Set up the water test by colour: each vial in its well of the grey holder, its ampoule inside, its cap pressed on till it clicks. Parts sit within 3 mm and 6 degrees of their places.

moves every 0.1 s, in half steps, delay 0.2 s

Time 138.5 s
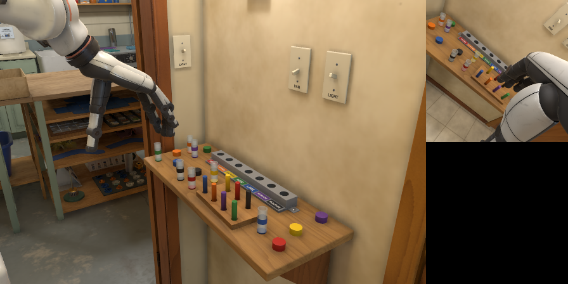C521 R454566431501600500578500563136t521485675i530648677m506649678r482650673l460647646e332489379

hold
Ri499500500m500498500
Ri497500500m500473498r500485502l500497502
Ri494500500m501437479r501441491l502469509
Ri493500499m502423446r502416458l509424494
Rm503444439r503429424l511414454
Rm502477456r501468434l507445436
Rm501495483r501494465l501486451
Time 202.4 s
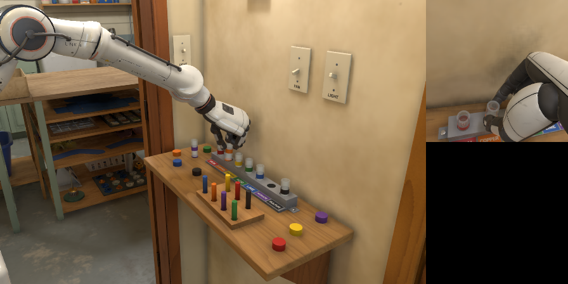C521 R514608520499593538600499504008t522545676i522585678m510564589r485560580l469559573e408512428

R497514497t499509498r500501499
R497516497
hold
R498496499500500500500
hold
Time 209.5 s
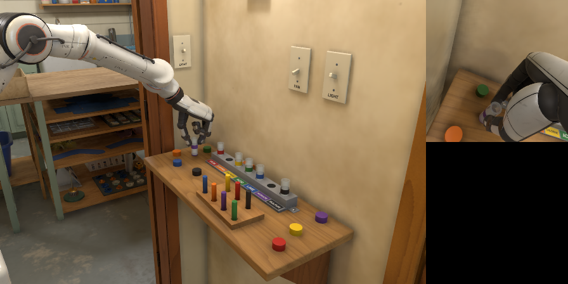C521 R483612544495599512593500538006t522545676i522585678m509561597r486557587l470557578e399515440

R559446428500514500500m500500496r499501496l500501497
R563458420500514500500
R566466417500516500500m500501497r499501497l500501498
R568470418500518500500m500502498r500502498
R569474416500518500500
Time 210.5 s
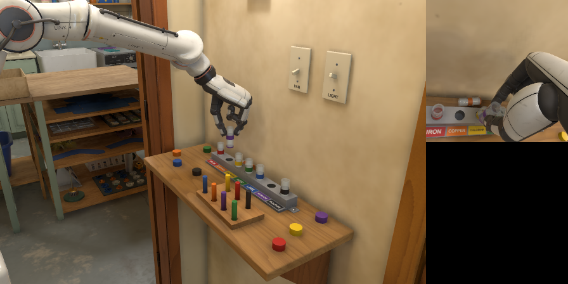C521 R514591508499599514599500512008t522545676i522585678m509564590r486560580l469560572e405507424

R569506416498516499500
R565522419498516499500
R559536428499514497500
R543550445499512497500
R528556464499508497500
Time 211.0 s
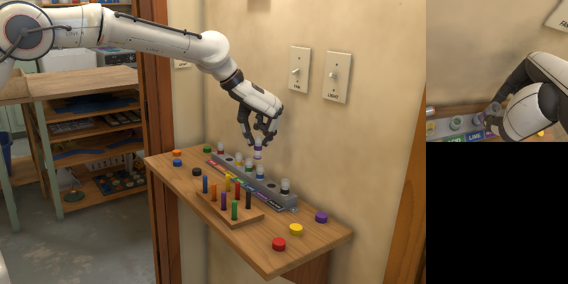C521 R533591485500599514600501496008t522545676i522585678m509564590r486560580l469560572e413511418

R512546483499506497500
R502528494
R498512499
R498502499500500500500
hold
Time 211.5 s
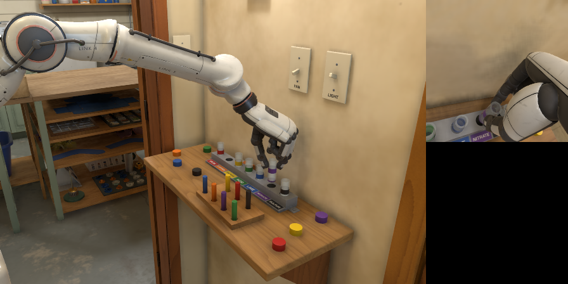C521 R542604474502599514599500487008t522545676i522585678m509564590r486560580l469560572e418515417

hold
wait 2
R497498501
hold
hold
R498496499
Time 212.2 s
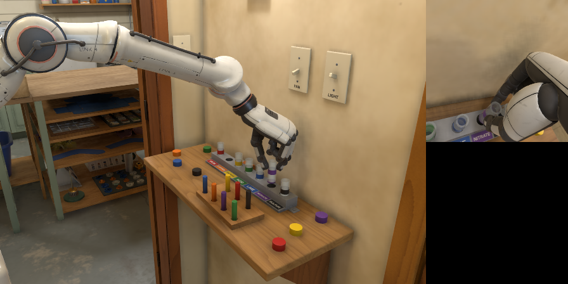C521 R542604474502599514599500487008t522545676i522585678m509564590r486560580l469560572e418515418

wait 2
R498500499
R498506499
R498510499
R498510499
R499508497
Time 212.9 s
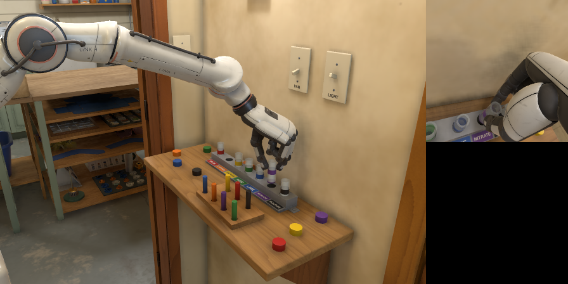C521 R542605474502599514599500487008t522545676i522585678m509564590r486560580l469560572e419515418

R499508497
R498508499
R498508499
R498510499
R498510499
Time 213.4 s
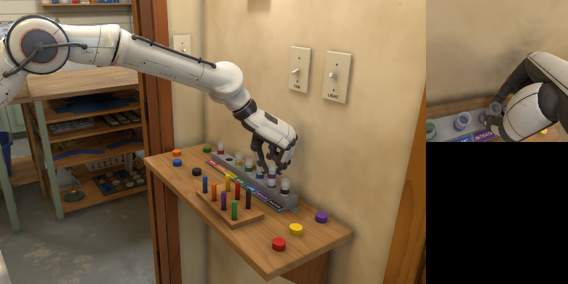C521 R542608474502599514599500487008t522545676i522585678m509564590r486560580l469560572e419516418

R498510499
R498508499
R499508497
R499508497
R498508499
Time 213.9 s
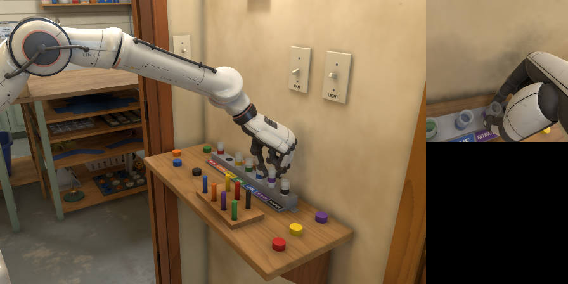C521 R542611474502599514599500487008t522545676i522585678m509564590r486560580l469560572e420517418

R498508499
R498506499
hold
hold
hold
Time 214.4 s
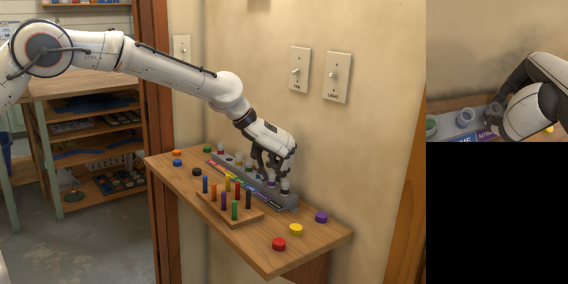C521 R542614474502599514599500487008t522545676i522585678m509564590r486560580l469560572e420518419

hold
R498500499
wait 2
R499502497t500506499i501494499
Rt500499500i500499500
Ri500501500
Rt500499500i500502500
R498500499t500499500i500502500
R498492499t500497500i499503500
R498480499t500491500i499510500m500500503r500500504l501497503
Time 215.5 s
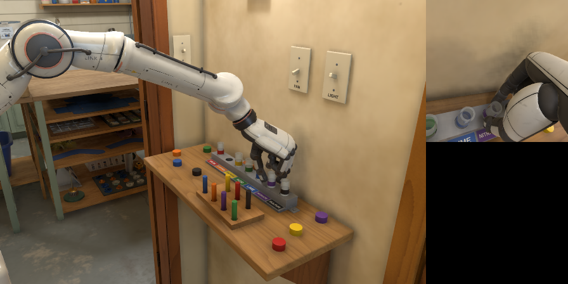C521 R542614474502599514599500487011t522543677i522587678m509564590r486560580l469560572e420518419

R498466499t500488500i499514500m500498510r500498505l500498504
R497450501t500491500m500500508r500496506l501497508
R495440502m500500504r500498508l500499505
R484442511496494500500m499500503
R476450520489486500500m499500503r500501505l500500502
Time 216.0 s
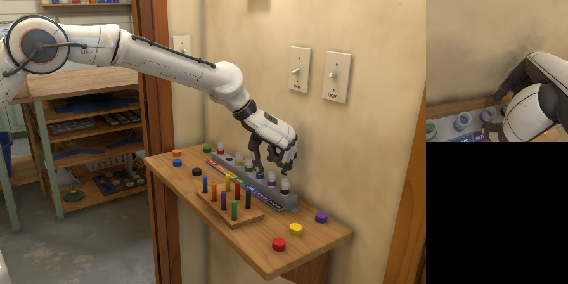C521 R542606474502599514599500487029t522532677i521601678m509563598r486557586l469556579e419516418

R474468524485476500500r500500503l501500502
R478482521483472499500m500500503r500500503l501500502
R479492519481468498500m500500503l501500502
R481492518481468498500m500500503l500500502
R486496513480468500500m500500503
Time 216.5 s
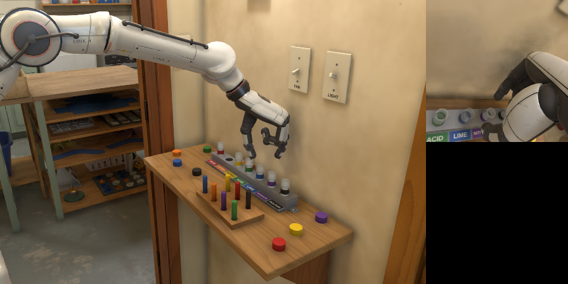C521 R536597479501600502600499505030t522531677i521602678m509562602r486557593l470556582e415513419

R486498513480468500500l500499502
R486500513482468501500l501499501
R486498512483468499500
R487498510483468499500
R486498512483468499500
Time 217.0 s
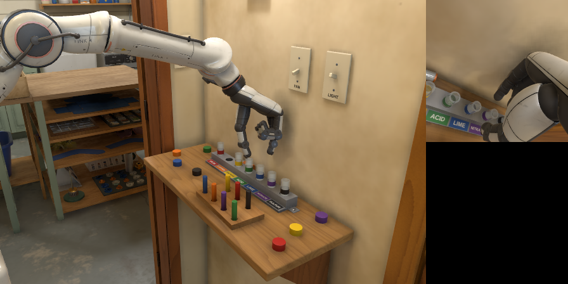C521 R533597482504599483593502536030t522531677i521602678m509562605r486557594l470555585e415514421

R486500512481470498500
R487500510480470500500
R487500510480470500500
R487498510483468499500
R485500509483468499500
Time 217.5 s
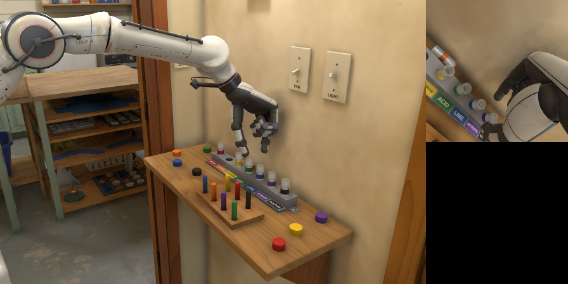C521 R530597485512594468579511561030t522531677i521602678m509562605r486557594l470555585e414515424

R485500509480468500500
R484500511480470500500
R484500511483470499500
R485498509485474500500
R485498509487478501500
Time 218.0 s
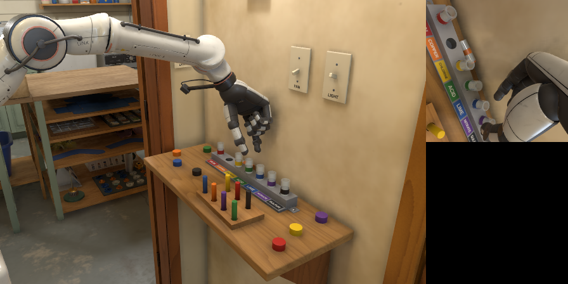C521 R527597488525586456557523579030t522531677i521602678m509562605r486557594l470555585e414516426

R485500509491484501500
R487500505496490500500
R493498501498496499500
hold
hold
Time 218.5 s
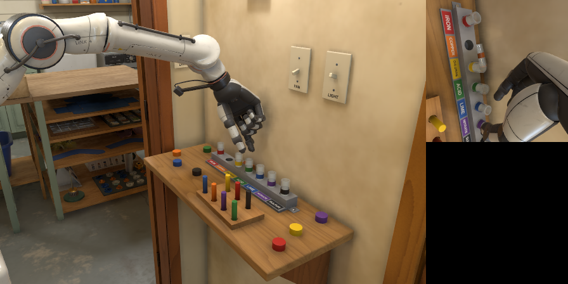C521 R524597490532582453544531584030t522531677i521602678m509562605r486557594l470555585e412516428

Ri502503500
Ri501506501
Ri502506501
Ri502506501
Ri502506500
Ri502506500
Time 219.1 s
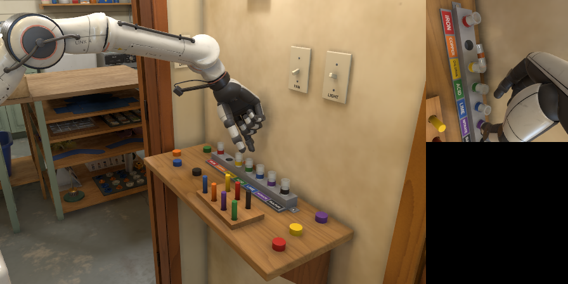C521 R524597490532582453544531584033t522531677i523608679m509562605r486557594l470555585e412515428

Ri502506500
Ri502506500
Ri502506500
Ri503506500
Ri502505500
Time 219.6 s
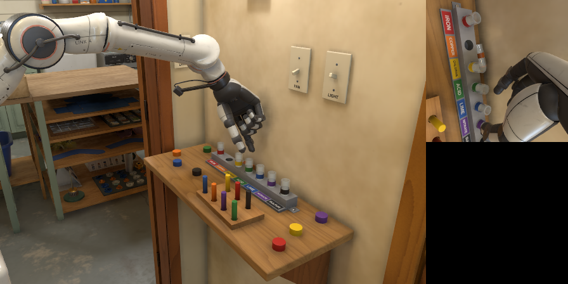C521 R524597490532582453544531584038t522531677i527618679m509562605r486557594l470555585e412515428

hold
Ri500502500
Ri500502500
R500500500
R501502503
R503502503i500501500
R503502503
